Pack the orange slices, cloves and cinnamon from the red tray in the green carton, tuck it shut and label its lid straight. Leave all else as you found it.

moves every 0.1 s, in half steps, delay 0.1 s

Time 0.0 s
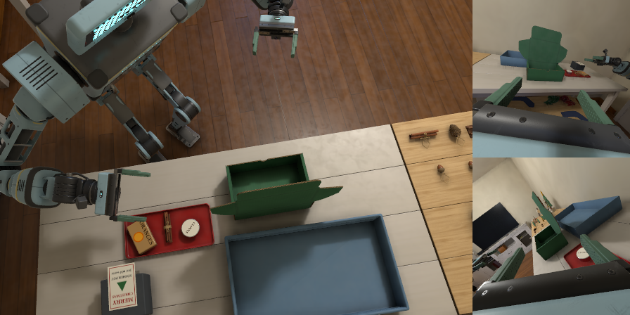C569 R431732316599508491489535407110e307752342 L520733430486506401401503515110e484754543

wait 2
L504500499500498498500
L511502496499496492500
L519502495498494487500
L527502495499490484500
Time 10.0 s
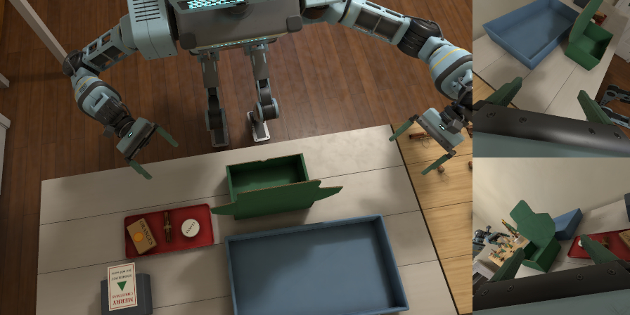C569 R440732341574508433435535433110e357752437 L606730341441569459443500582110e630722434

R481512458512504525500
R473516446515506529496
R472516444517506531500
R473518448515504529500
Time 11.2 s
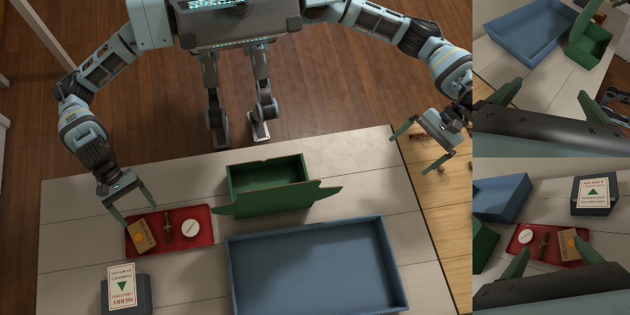C569 R421751305542567439415506447082e361739403 L606730341441569459443500582110e630722434

R483528469506502513500
R490514486503502507500
R497506495
hold
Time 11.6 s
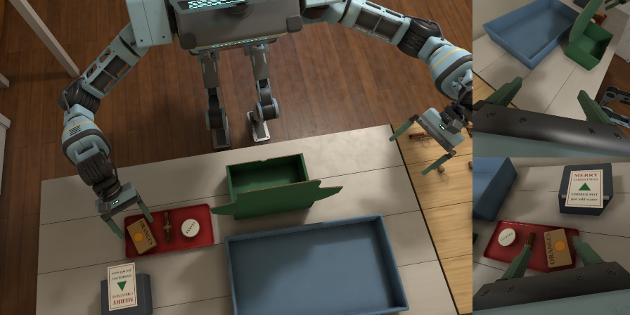C569 R418757299535573442414501449082e367740397 L606730341441569459443500582110e630722434

hold
R500502498
R501512496
R504524491
R506538487500502500500
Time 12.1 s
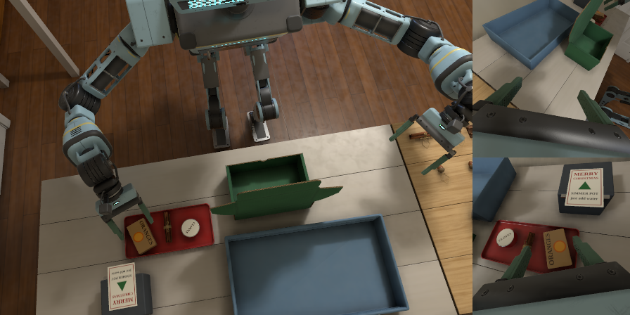C569 R418759298535573442414500449082e367741396 L606730341441569459443500582110e630722434

R509548485
R508546487
R503538492
R501528496
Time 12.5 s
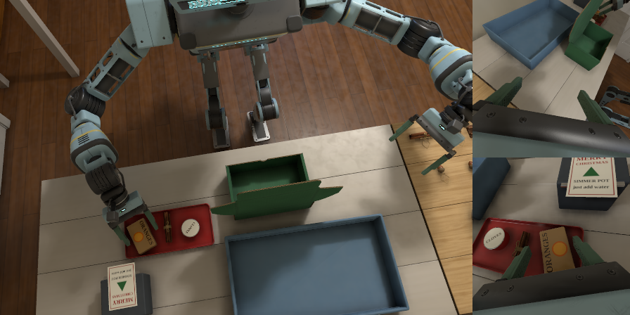C569 R420767295534573441414500450082e370745396 L606730341441569459443500582110e630722434

R500522498
R500512500
hold
hold
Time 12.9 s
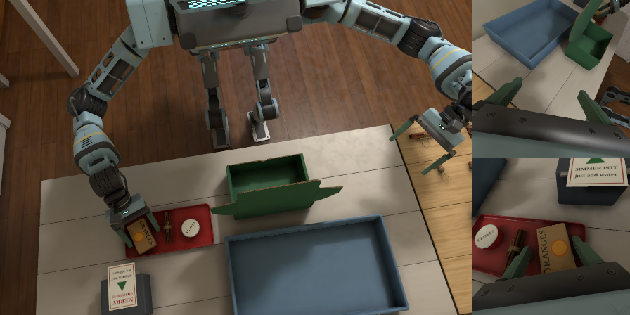C569 R420772295535573441414500450082e370746396 L606730341441569459443500582110e630722434

R500500500500502500480
hold
R502500500500500500500
hold
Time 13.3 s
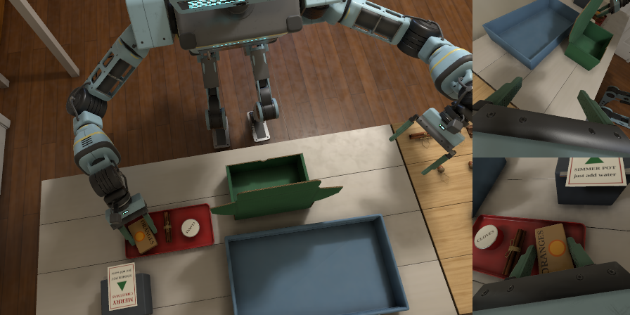C569 R420772295534573441413500450062e370746396 L606730341441569459443500582110e630722434

hold
hold
R500500500500500500497
hold
R500500500500500500497
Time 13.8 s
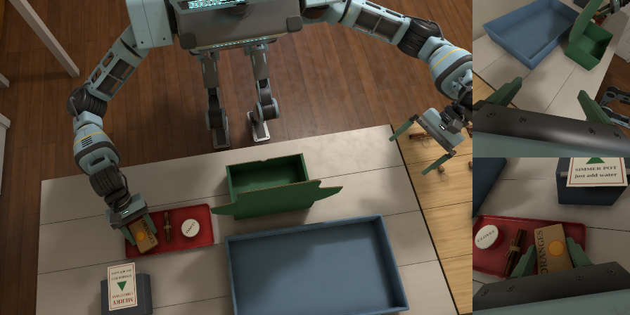C569 R420772295534573441413500450059e370746396 L606730341441569459443500582110e630722434

hold
R498500500500500500497
hold
R500490500
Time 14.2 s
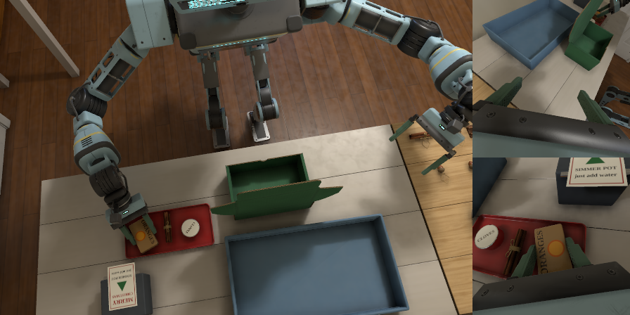C569 R420772295534573441413500450057e370746396 L606730341441569459443500582110e630722434

R500474500
R509452506500502500500
R526434515500504500500
R550436529500508500500
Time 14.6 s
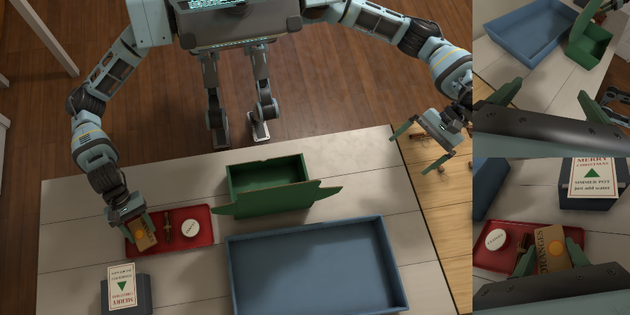C569 R421765296534573441413500451057e370745395 L606730341441569459443500582110e630722434

R571452543500514500500
R586468552500518500500
R592472555500518500500
R592476555502516500500
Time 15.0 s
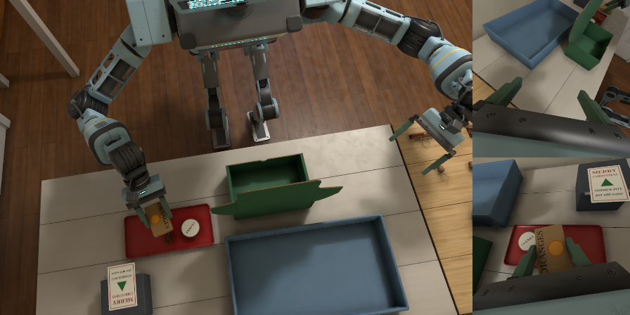C569 R435755304528573438409500459057e373744392 L606730341441569459443500582110e630722434

R592476553502516500500
R592478551502518500500
R595480548500518498500
R600482541500516498500e577484445
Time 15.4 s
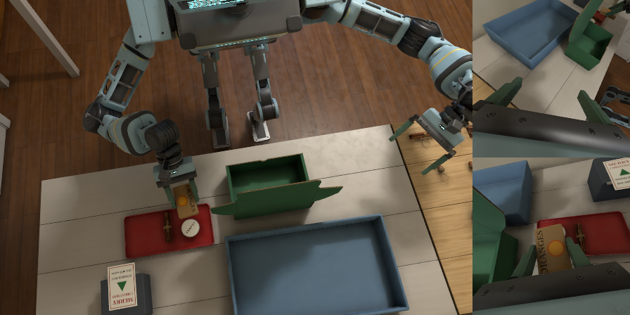C569 R454750316519574435404500471057e385747383 L606730341441569459443500582110e630722434

R604486533502516500500e574456438
R606492523502514500500e578444439
R607500517502514500500e583442446
R606502511500514500500e588438453
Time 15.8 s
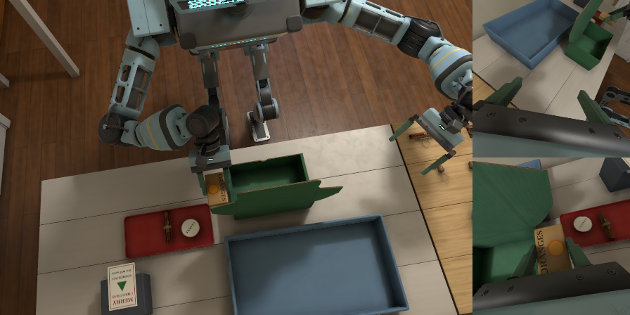C569 R479747323511574434401500484057e402740370 L606730341441569459443500582110e630722434

R606500509500512498500e592434462
R588500508502510498500e578440473
R560500507502506500500e552454485
R532502504500504500500e530464491
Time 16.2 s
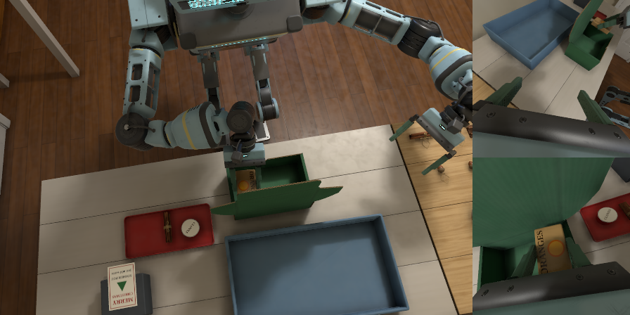C569 R500748325504574433400500493057e421727362 L606730341441569459443500582110e630722434

R514500501e511476496
Re500486498
R502500500
R500500500
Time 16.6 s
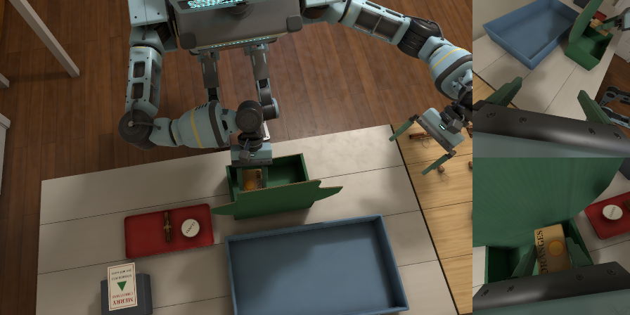C569 R503748326504574433400500495057e425721361 L606730341441569459443500582110e630722434

hold
hold
R500514498504500499500e496492499
R501530496508500499500e494488499
R499552492514500501500e496506501
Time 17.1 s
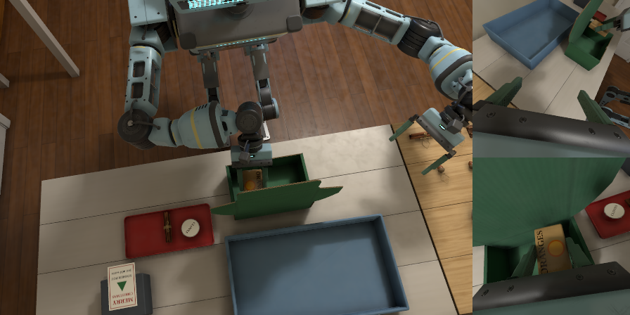C569 R503750325504576435400500495057e425720361 L606730341441569459443500582110e630722434

R499570492520500502500e499526504
R497576491520500502500e503532505
R499566492518500501500
R501550494512500500500
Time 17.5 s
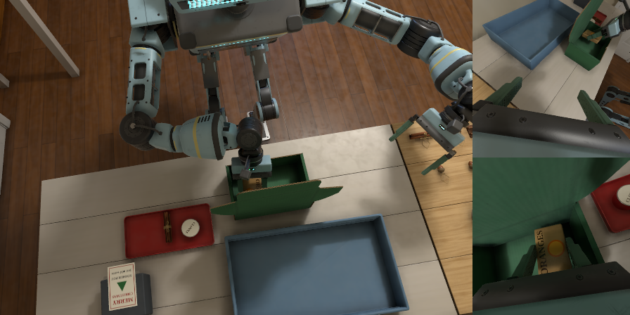C569 R503764324503584445400500495057e424724361 L606730341441569459443500582110e630722434

R500534498506500499500
R500526498504500501500
R498522498502500500509
R500516500502500500500
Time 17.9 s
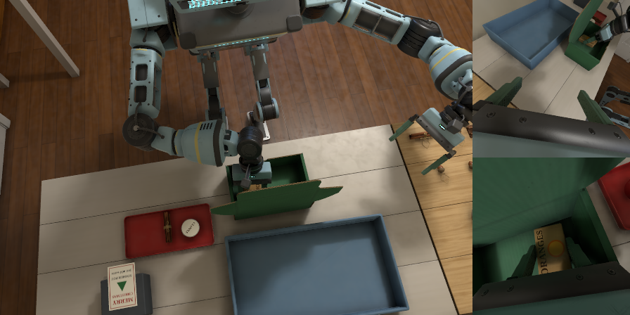C569 R503770323503586449400500495057e425728362 L606730341441569459443500582110e630722434

hold
hold
hold
hold
R500484500496500499500
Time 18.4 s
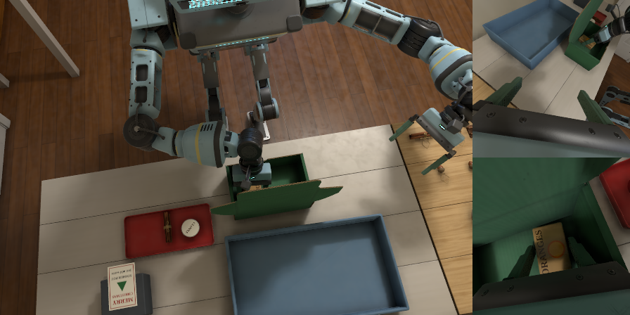C569 R503773323503587450400500495066e425729362 L606730341441569459443500582110e630722434

R499462504490500498500
R494432509482500499500
R486410512476498500500
R463408512474494499500
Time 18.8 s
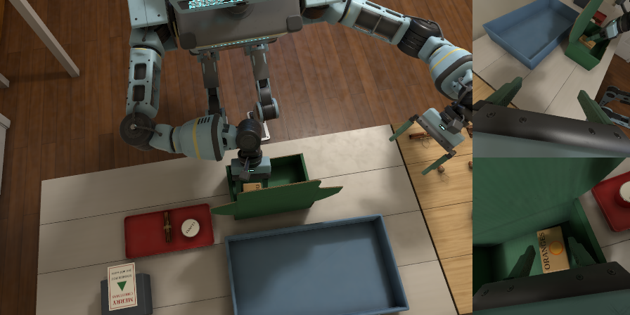C569 R502762324503581442400500495066e424726362 L606730341441569459443500582110e630722434

R438422507476490498504
R415456497486484499500e395476518
R403484486496482501500e383486530
R398500481500482500500e378496543
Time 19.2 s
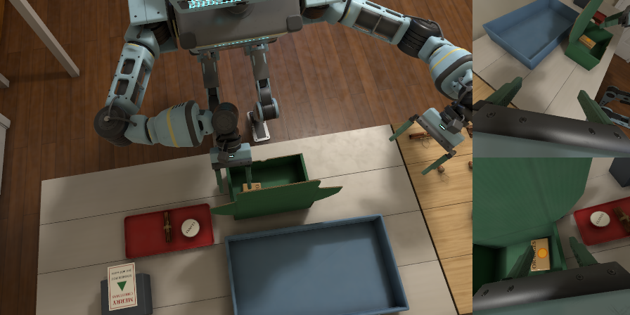C569 R487748324510572432401500485070e409719363 L606730341440569459443500582110e630722434

R399506476502480500505e381500554
R403514464502480500500e396502558
R412522449502480500504e415504556
R428530436500480500500e439504544
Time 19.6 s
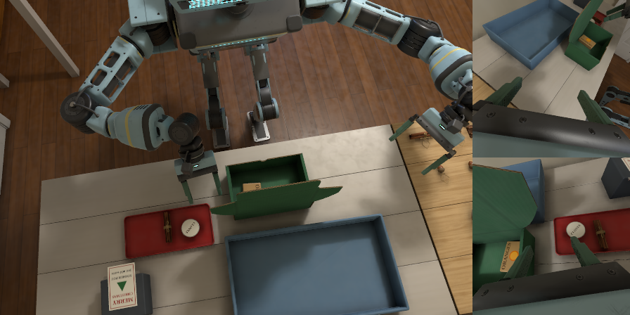C569 R466750318520573435404500471078e384719374 L606729341441569459443500582110e630722434

R445534431500482500500
R466528443500488500500
R480516462500494500500
R493508482
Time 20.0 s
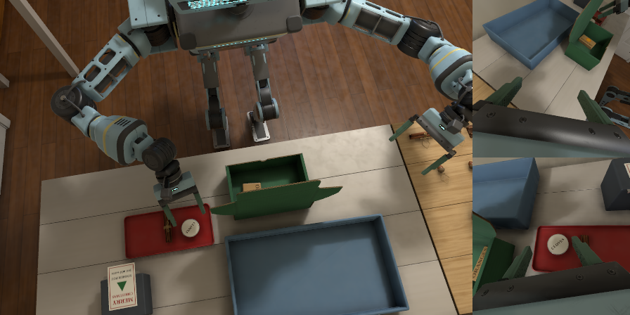C569 R456757305527573438408500460079e375720380 L606730341441569459443500582110e630722434

R497504493
hold
hold
R500500500500498500500
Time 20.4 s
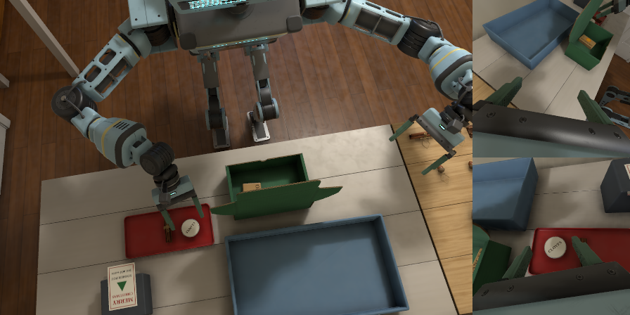C569 R455757303528573438408500460079e375720380 L606730341441569459443500582110e630722434

hold
hold
R503512496
R506524491
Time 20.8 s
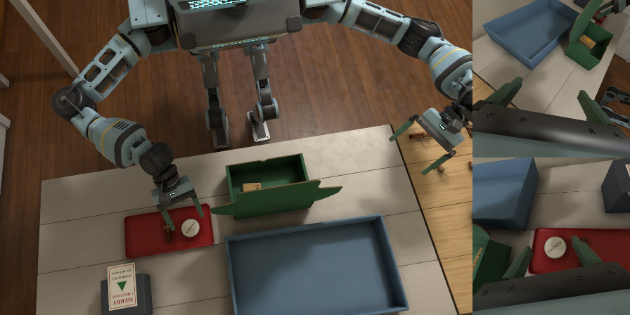C569 R455758303528573438409500459079e375720380 L606730341441569459443500582110e630722434

R506538487
R507546485
R504546489
R503536492
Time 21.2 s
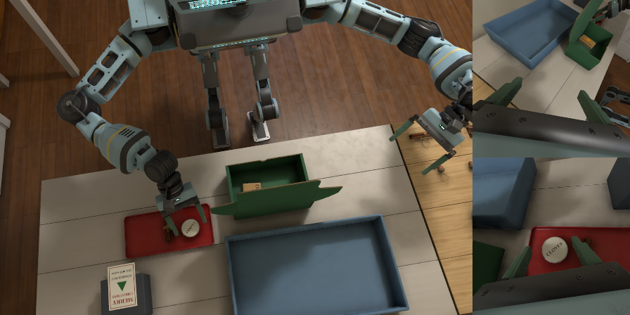C569 R456766301528573438409501459079e377724379 L606730341441569459443500582110e630722434

R503528496
R502522498
R500512500
hold
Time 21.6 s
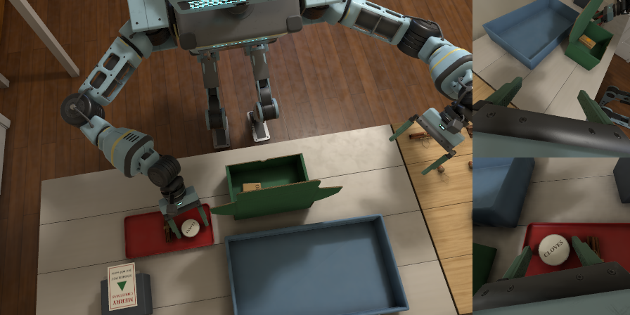C569 R457772300528573438409500459079e379727379 L606730341441569459443500582110e630722434

hold
R500500500500500500481
hold
hold
hold
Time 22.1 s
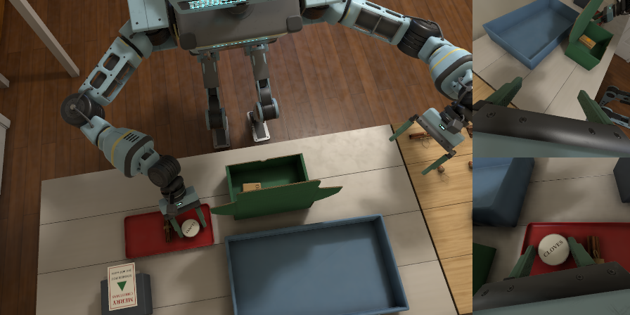C569 R457772300528573438409500459060e379727379 L606730341441569459443500582110e630722434

hold
hold
R500500500500500500497
hold
R500500500500500500497
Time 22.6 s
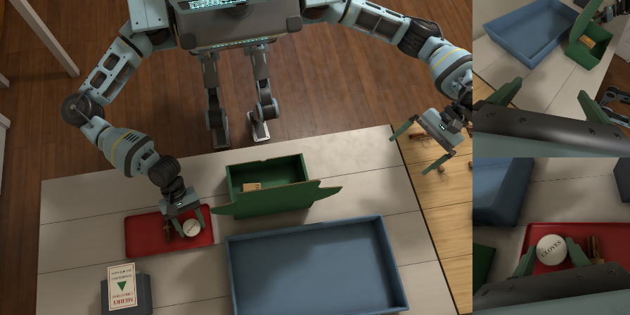C569 R457772300528573438409500459057e379727379 L606730341441569459443500582110e630722434

hold
R500500500500500500497
hold
R500490500e500488498
R500476500
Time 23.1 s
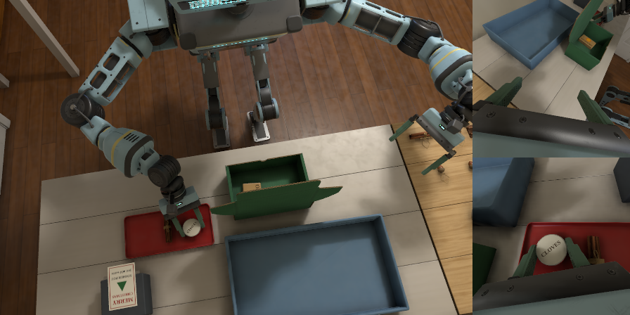C569 R457772300528573438409500459054e379727379 L606730341441569459443500582110e630722434

R501454506500498500500
R506434521500494500500
R517422542500486500500
R529432566502478502500
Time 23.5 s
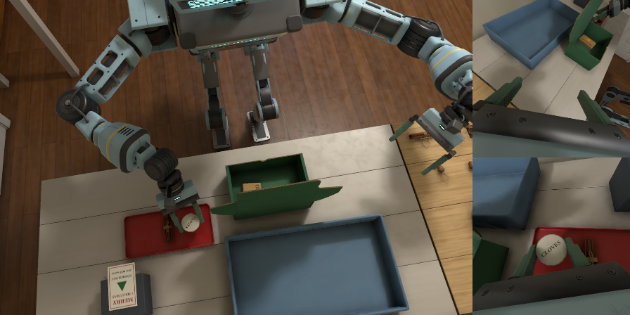C569 R458760303530573439410501456054e377723379 L606730341441569459443500582110e630722434

R545444577502474502500e489472504
R564456575500472500500e505478493
R582468562500474500500e524486478
R597480546502476500500
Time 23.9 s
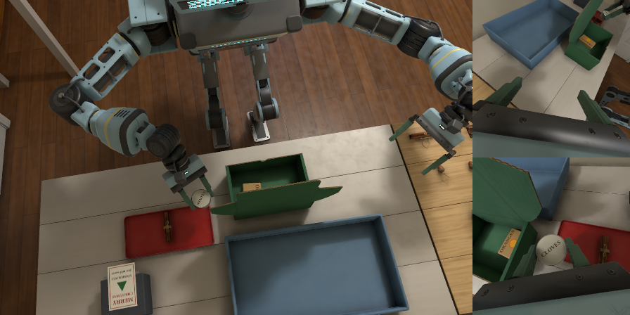C569 R469749318541573446420500440054e375717380 L606730341441569459443500582110e630722434

R604492531502480500500
R608498520500484500500
R609500514500486500500e585500455
R609502514500486500500e589494459
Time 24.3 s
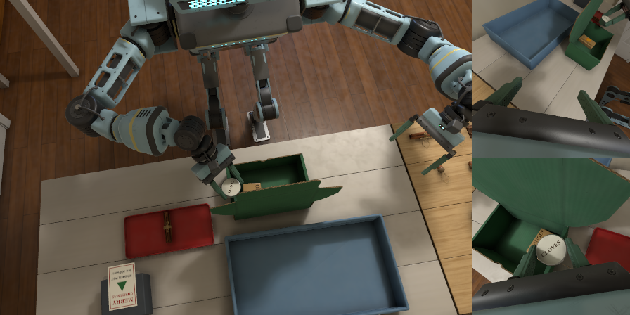C569 R488747324547574452428500430054e389717371 L606730341441569459443500582110e630722434

R609500514500486500500
R609500516500486500500
R605500513500486500500
R603500513500488500500
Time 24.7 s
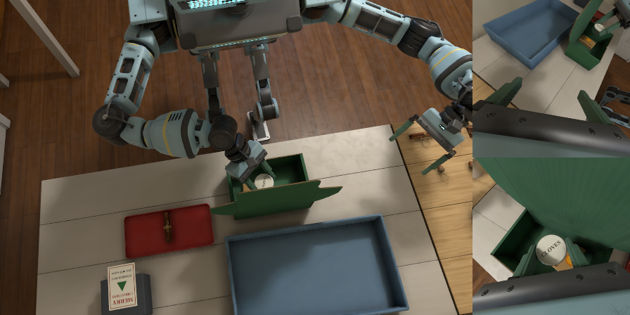C569 R515747328552574458437500422054e408717363 L606730341441569459443500582110e630722434

R585500511500490500500e575494489
R557500508500492500500
R532500504
R514500502500498498500
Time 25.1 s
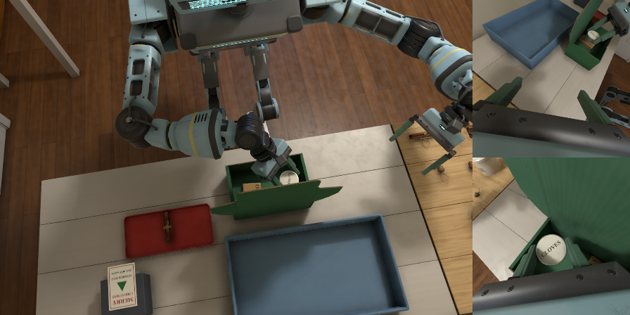C569 R531748330554575462443500418054e424716360 L606730341441569459443500582110e630722434

R504500501
hold
hold
R500514500502500502500
R500530498505500507500
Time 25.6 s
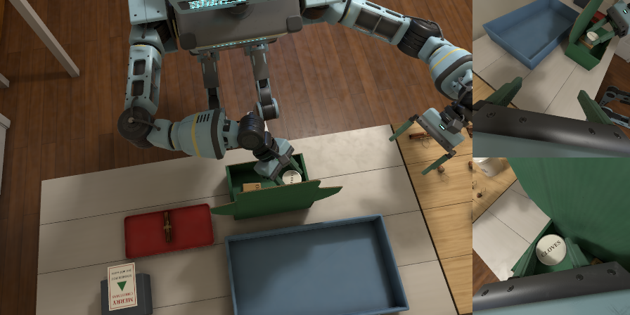C569 R532748330555574462443501418054e426716360 L606730341441569459443500582110e630722434

R500554498508500514500
R501572496511500516500
R501576496511500516500
R501566496510500514500
